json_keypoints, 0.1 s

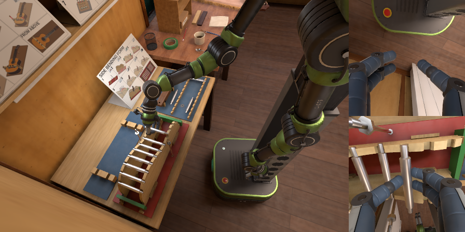R 574 115 985, 0 0 -100, -28 -96 0, 10, tips 0 -13 144, 12 13 146, -12 13 146. L 35 221 660, 0 0 -100, -100 0 0, 34, tips 0 26 146, 12 -25 147, -12 -25 147. Base. Camera 336 603 1846, 14 -55 -83, -99 -9 -10
{"right": {"points": [573.2, 114.7, 1104.6, 577.8, 129.3, 984.6, 569.6, 100.9, 984.5], "thumb": [0.0, -13.2, 144.0], "index": [11.5, 13.5, 145.8], "middle": [-11.5, 13.4, 146.0]}, "left": {"points": [34.8, 220.4, 780.5, 7.7, 220.6, 660.5, 61.3, 220.7, 660.4], "thumb": [0.0, 25.7, 145.6], "index": [11.5, -25.0, 146.6], "middle": [-11.5, -25.0, 146.6]}, "base": [0.0, 0.0, 0.000]}

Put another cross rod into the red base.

{"right": {"points": [577.2, 114.7, 1089.3, 578.1, 124.9, 969.3, 572.5, 105.7, 969.3], "thumb": [0.0, 6.6, 134.1], "index": [11.5, -4.5, 137.9], "middle": [-11.5, -5.4, 137.2]}, "left": {"points": [34.9, 220.4, 780.4, 7.5, 220.7, 660.5, 61.7, 220.7, 660.4], "thumb": [0.0, 26.2, 145.8], "index": [11.5, -25.3, 146.7], "middle": [-11.5, -25.3, 146.7]}, "base": [-0.1, -0.1, 0.000]}
